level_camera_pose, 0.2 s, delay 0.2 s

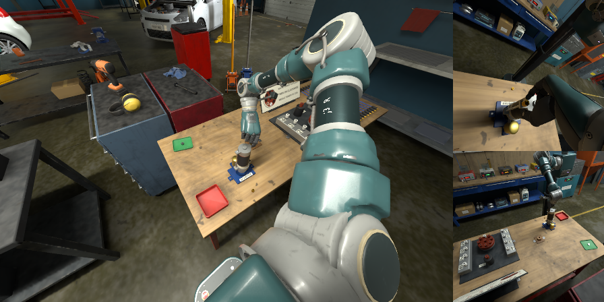R 112 490 460, 0 100 -1, 10 -1 -99, 12, tips 15 27 124, 16 66 125, 6 43 65, -10 42 58, -22 41 53. Base. Head -38 50. Camera 1552, 0 77 64, 100 0 0
R528623365500600499510499401012t500500500i500500500m500500500r500500500l500500500 B500500500 E500500

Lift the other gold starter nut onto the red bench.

R528622365499600500429500430013t500499501i499501500m500500506r500499505l500499504 E501500
